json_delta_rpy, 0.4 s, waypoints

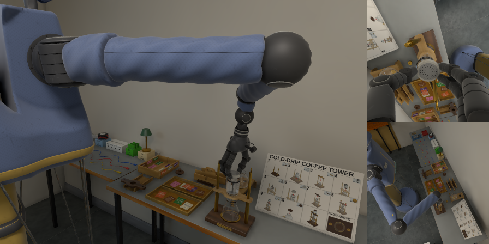R 673 -435 262, 1 11 -99, -98 19 1, 48, tips 0 -36 176, 15 35 178, -15 35 178. Base. Camera -183 -968 735, 68 69 -25, 71 -70 2

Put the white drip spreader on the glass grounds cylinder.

{"arm": {"position": {"x": 5.4, "y": 0.4, "z": -15.0}, "rotation": {"roll": 0.0, "pitch": -0.2, "yaw": 0.0}, "grip": 0.22, "thumb": {"thumb_x": 0.0, "thumb_y": 10.0, "thumb_z": -2.3}, "index": {"index_x": 0.0, "index_y": -7.5, "index_z": -1.7}, "middle": {"middle_x": 0.0, "middle_y": -7.8, "middle_z": -1.7}}}
